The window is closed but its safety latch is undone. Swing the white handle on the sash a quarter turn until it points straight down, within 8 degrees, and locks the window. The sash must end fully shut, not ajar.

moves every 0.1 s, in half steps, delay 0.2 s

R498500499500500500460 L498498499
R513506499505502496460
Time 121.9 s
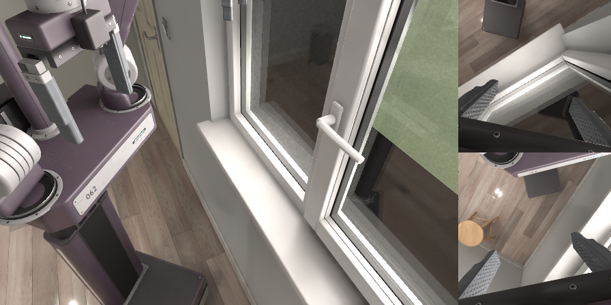C544 R450573344500600500535500594110e396535353 L501587476500600500534500594110e446541454

R533516502513502492460
R558528502522504486472
R580536506528506481500
R593540508531508478500
R597542509531508478500
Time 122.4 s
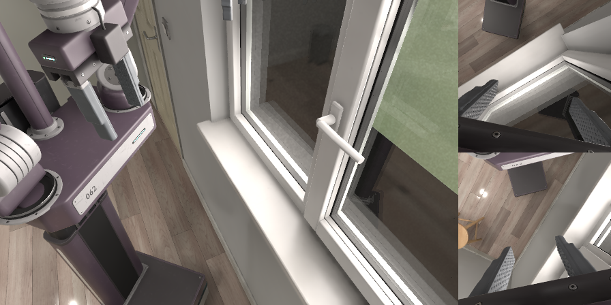C544 R462578345509599514537484592064e400536351 L501586476500600500534500594110e446541454

R596540510532510476500
R596538510532512476500
R595536512532512476500
R596536510532514476500
R598534511529516477500
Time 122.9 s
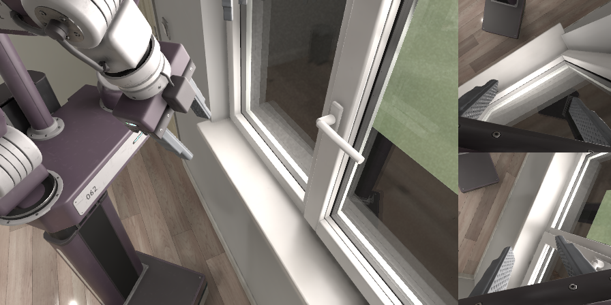C544 R488589348529587540538451579064e410539345 L501586476500600500534500594110e446541454

R598534511529518477500
R598532511529518477500
R598532511528520475500
R598530511526522477500
R597528513526524477500
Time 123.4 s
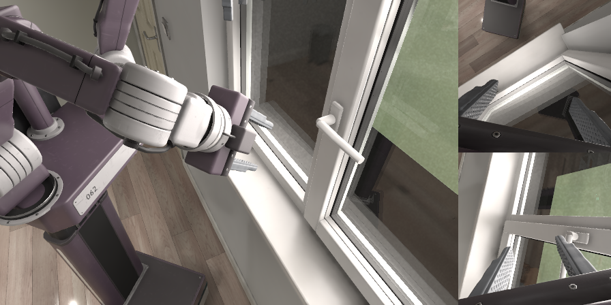C544 R517600351554564555536424554064e422545340 L501586476500600500534500594110e446541454

R597526513524526478500
R594524513524526478500
R589520513524526478500
R585518512522528479500
R573516511520528482500
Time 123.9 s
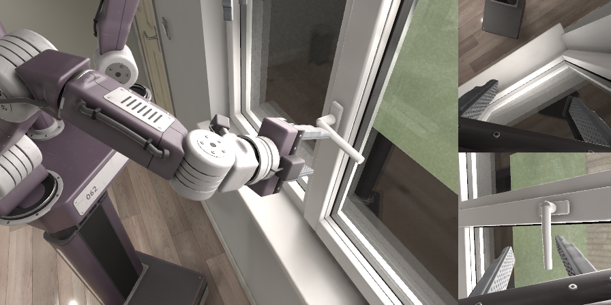C544 R540606355573543553531410530064e434555338 L501586476500600500534500594110e446541454

R560512509516526484500
R541506508513520489500
R524502505509516491500
R512498501
R501498498502504497500
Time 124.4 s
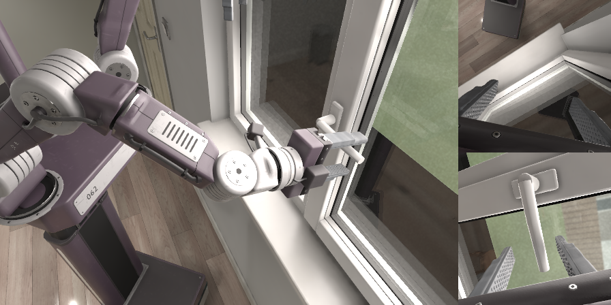C544 R556609357587527541524404511064e441561342 L501587476500600500534500594110e446541454

R498498499
hold
hold
hold
R496496499
R493496500
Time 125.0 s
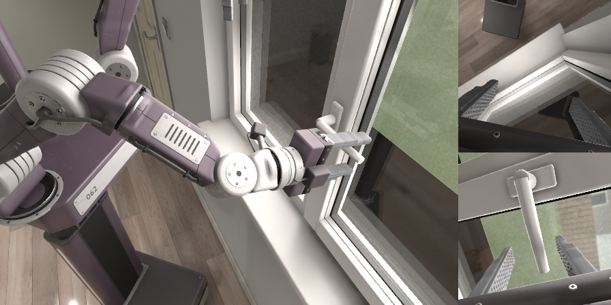C544 R556610357588526541523403510064e441561342 L501587476500600500534500594110e446541454

R491496499
R494496498
hold
hold
R498492499500500500460
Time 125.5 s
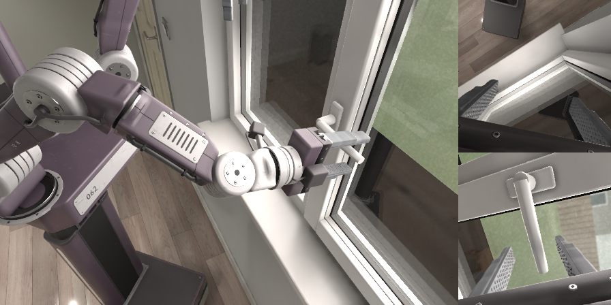C544 R555609357588526541523403510064e441561342 L501586476500600500534500594110e446541454

R500486500500500500460
R500488500500500500460
R498494499502500501460
R497502500503500502474
R498508499509500504500
R500516503517500507500
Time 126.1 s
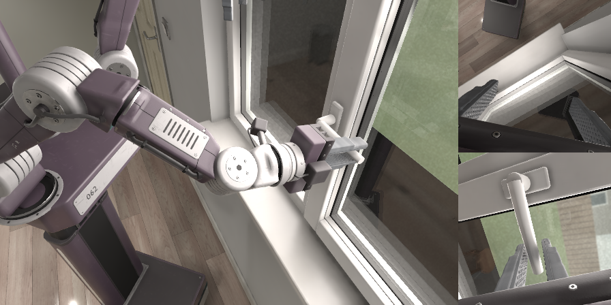C544 R556607357588526541524403510021e441561342 L501587476500600500534500594110e446541454

R504528505526500512500
R505544511534500517500
R507556515538502522500
R508560520540502524500 L507502500
R508558526538500525500
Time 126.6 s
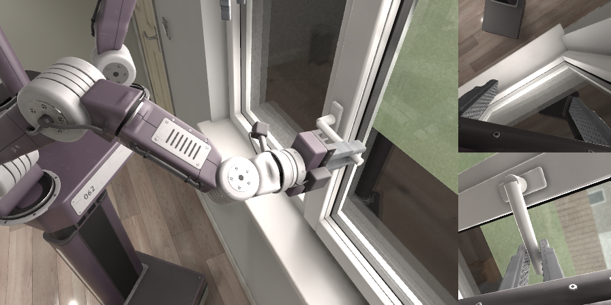C544 R556610357586523546529404494018e444566340 L500586476500600500534500594110e446541454

R508556530538500525500
R507554535538500525500
R506550539538498525500
R504548542538498525500
R503546544537498524500
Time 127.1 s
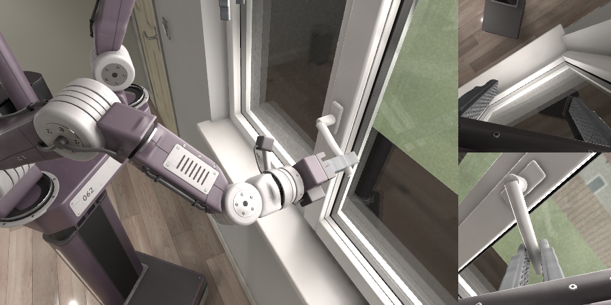C544 R555619360583519553543418461017e448572339 L499586475500600500534500594110e446541454

R500542547537498524500
R498540550540496524500
R496536554540496524500
R493532554538496522500
R492528556538494522500
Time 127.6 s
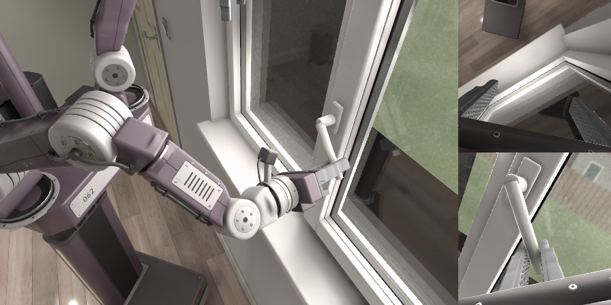C544 R553624365581513557552439440017e450576339 L500586475500600500534500594110e446541454

R488524558538494522500
R487520559538494522500
R486516561538494522500
R483512562539494521500
R479508566539494521500
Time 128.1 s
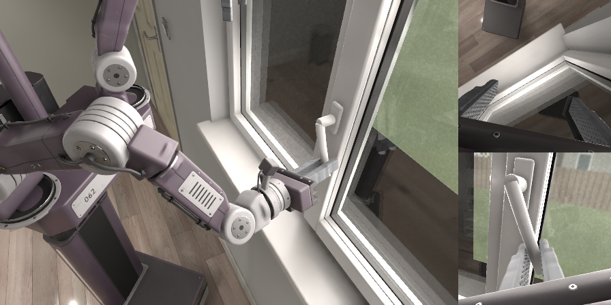C544 R549629372579506561560472425018e452579342 L501586474500600501534500594110e446541454

R479504571538494520500
R478500568527494514500
R481498560516494509500
R485496551
hold
